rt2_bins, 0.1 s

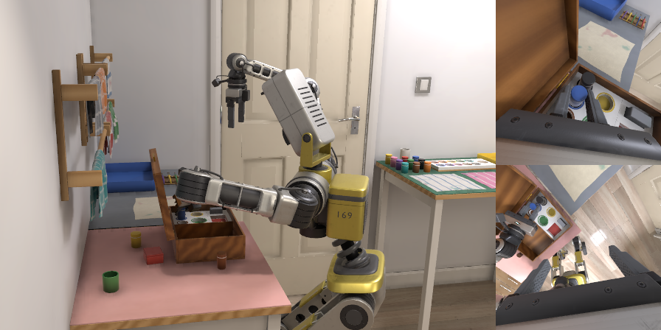R 357 -189 377, 0 0 -100, 0 -100 0, 110. L 498 -18 91, 59 -49 -64, -64 -77 -1, 27. Base. Camera -196 1631 716, 26 -93 -25, -96 -27 2

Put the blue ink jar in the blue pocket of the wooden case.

0 128 128 128 128 128 128 0 128 128 126 128 128 128 203 128 128 128
